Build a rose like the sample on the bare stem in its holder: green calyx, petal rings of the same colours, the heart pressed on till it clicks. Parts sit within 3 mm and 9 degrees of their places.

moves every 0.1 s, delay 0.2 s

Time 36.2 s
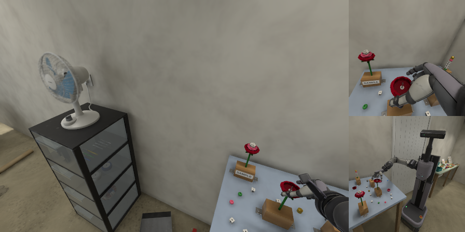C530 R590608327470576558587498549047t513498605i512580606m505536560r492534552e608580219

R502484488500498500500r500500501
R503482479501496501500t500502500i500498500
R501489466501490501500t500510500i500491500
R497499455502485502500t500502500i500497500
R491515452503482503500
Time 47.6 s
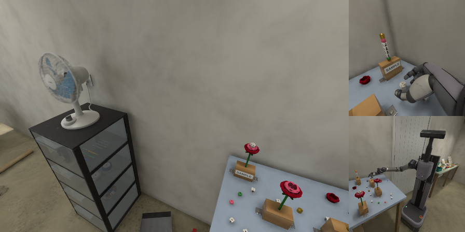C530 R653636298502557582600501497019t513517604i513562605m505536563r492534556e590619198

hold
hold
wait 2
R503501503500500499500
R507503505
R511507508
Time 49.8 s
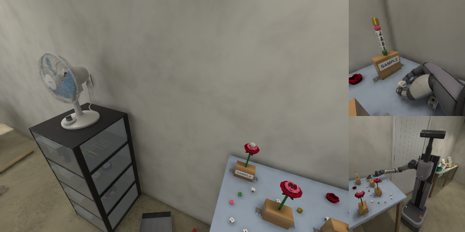C530 R659645302503557582600500496009t513523604i513553606m505536562r492534555e591620204

R499491501i501489497m500500497r500500498
R496482501m500500497r500500498
R492475500500498500500r500500498
R483467500500496500500m500500497r500500498
R473461499500493500500
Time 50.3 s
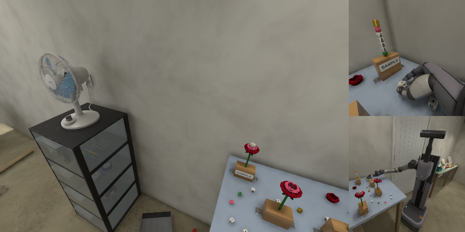C530 R659642302503557582600500496007t513525604i513553605m505537557r492534552e592619204

R462458499500491500500m500500498r500500498
R454457498500489500500
R449457499500488500500m500501498r500501498
R447458499500487500500
R445459501500487500500
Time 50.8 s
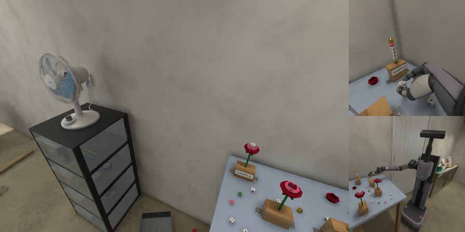C530 R646627301495557582600500506008t513525604i513553605m505537554r492534549e591615196

R445460502500487500500
R444460505500487500500r500501499
R445461507499487500500e504494501
R445461511499487500500
R445461514500487500500
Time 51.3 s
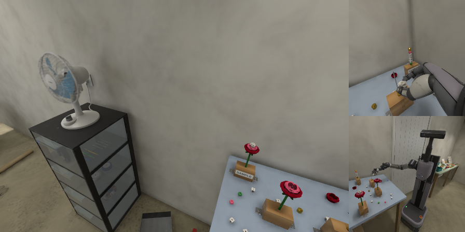C530 R625612302481557580597500523008t513525604i513553605m505538553r492535547e591612193

R445463518500486500500
R446467521500486500500
R452476525500488500500
R459486528500490500500
R469496528500492500500
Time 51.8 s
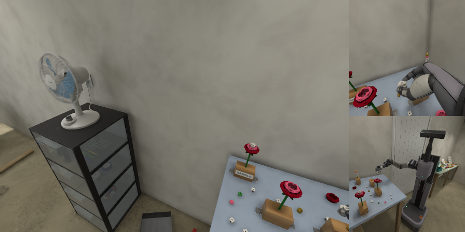C530 R604598308467558575592500540008t513525604i513553605m505538553r492536547e597606199

R479504525500494500500
R489507519
R495508513
R498506508
hold
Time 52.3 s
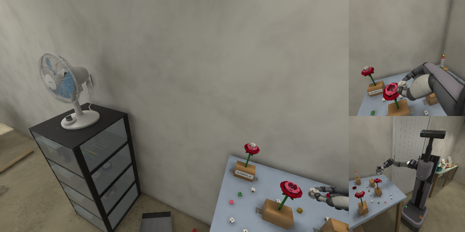C530 R594597317461558572588500548008t513525604i513553605m505538553r492536547e602599205

hold
R499500501
R499500501
hold
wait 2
R495500508
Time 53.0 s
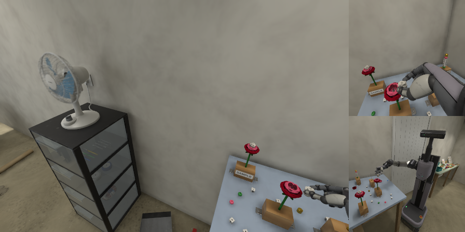C530 R594598319461558572588500548008t513525604i513553605m505538553r492536547e603598205

R491500515
R489501521
R489502521
R491503517
R493503511
R496504506
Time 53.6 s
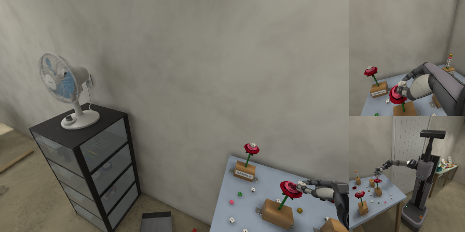C530 R591599324461558572588500548008t513525604i513553605m505538553r492536547e606591211

R498504503
R499506501
R499506501
R499507500
R499507500
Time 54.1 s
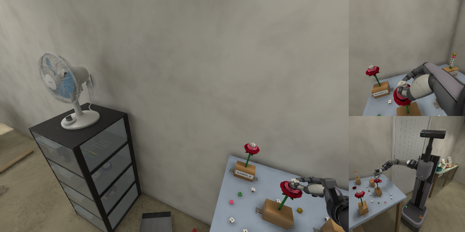C530 R590601327461558572588500548008t513525604i513553605m505538553r492536547e606589212

Rt500510497
hold
hold
hold
Rt500508498i501492497
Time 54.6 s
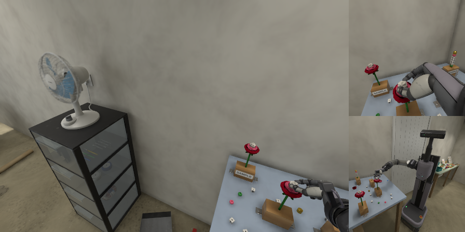C530 R590603327461558572588500548008t512525604i513553605m505538553r492536547e606590212

R499498500t500503499i500497499
Rt500499500i500501500
Rt500498500i500502500
Rt500497500i500503500
Rt500497500i500503500
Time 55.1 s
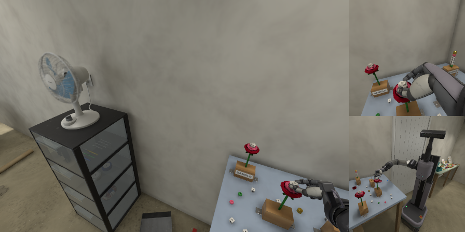C530 R590603327461558572588500548010t512524604i513554605m505538553r492536547e606590212

Ri500503500m500500501r500499501
Rm500499505r500499504
Rm500500505r500498505
R499499501m500500505r500499505
R499496501t501500500m500500505r500499504
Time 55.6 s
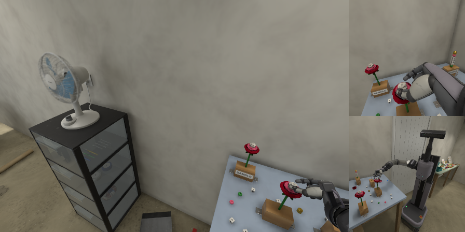C530 R590603327461558572588500548015t512521604i513558605m506537556r492535549e606590212

R499493500t501504500i500495500r500500504
R498490499m500500503
R498491498501500499500t500504500i500495500
R498493499t500503500i501495500
Rt500503500i501495500
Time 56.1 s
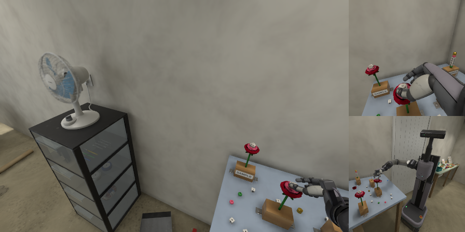C530 R590601326461558572588500548010t513524604i513555605m506537562r492534556e606590212

R499497500500500500500t500503500i501494500
Rt500503500i500495500
R499499500t500503500i500495500
R499500500t500503500i501494499
R499501500t500504500i501495499
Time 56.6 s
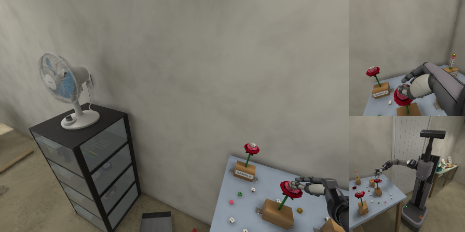C530 R590599326461557572588499548002t513528604i514547606m506537562r492534556e606590212

R499503500
R499504500t500504500i500499500
R499505500t500504500
R498505500t500504500
R498505500t500502500
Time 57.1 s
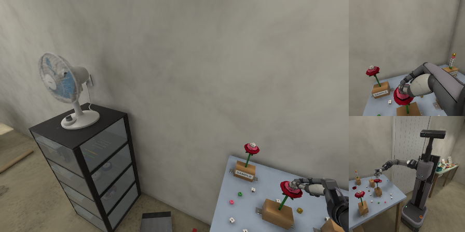C530 R590600326461557572588499548000t513532604i514543605m506537562r492534556e606590212

R499506500t500506498i501493498m500500499r500500499
R499506501t500510496i502489496m500500497r500500497
R500507501t500512495i502487494
R500507501t499513495i502486494m500500497
Ri502485493m500500497r500500498
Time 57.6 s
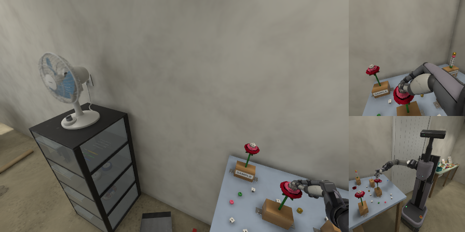C530 R590601326461557572588499548000t515534604i515543606m506537560r492534554e606590212

Rr500500498
Rt499514494m500500497r500500498
Rr500500498
Ri502487494m500500498r500500498
Rm500500498r500500498
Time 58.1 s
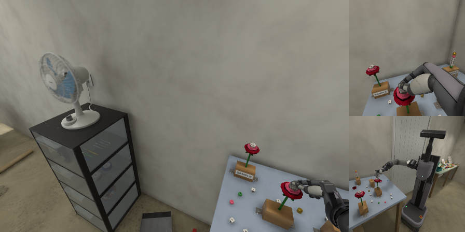C530 R590602326461556573588499548000t515534604i514542605m506537556r492534551e606591212

Rt498513495m500500498r500501498
R499501500t498519492i501480490m500501499
R500493499t500530483i504469480r500501499
R502483496t501531481i504467477r500501500
R505472490t499516491i502481489m500499503r500500502
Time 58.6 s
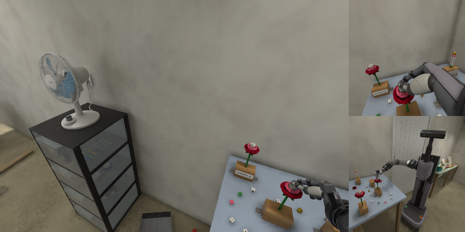C530 R590602326461557572588499548000t517535604i516542605m506537554r492535548e606591211

R509463481t497492500i499508500m500499506r500499505
R516459468t497478501i498524501m500499507r500500506
R520460460t498479501i498523500r500500505
R521467460t499484501r500499503
R517476465m500500502
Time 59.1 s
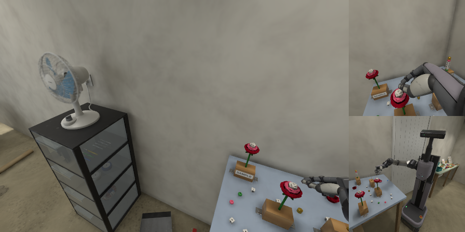C530 R593591320461557572588499548010t513524604i513556606m506536560r492535553e604596207

R512484475
R508490484
hold
hold
hold
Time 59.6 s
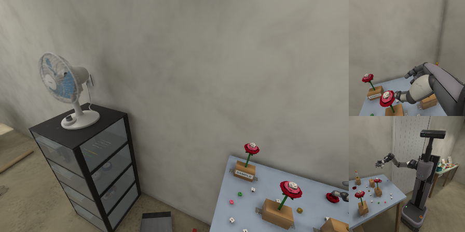C530 R599583308461557572588499548026t513513605i513566605m506536563r492534555e601602203

hold
hold
hold
hold
hold
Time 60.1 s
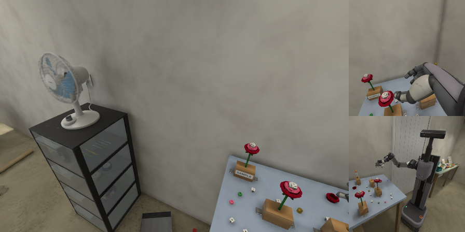C530 R600582308461557572588499548026t513513605i513566605m506536563r492534555e601602203

hold
hold
hold
hold
hold
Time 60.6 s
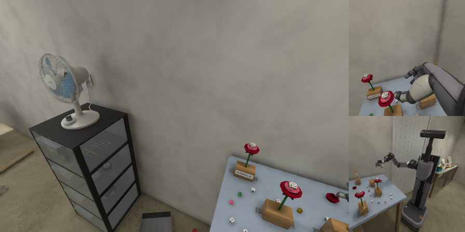C530 R600582308461557572588499548026t513513605i513566605m506536563r492534555e601602203

done
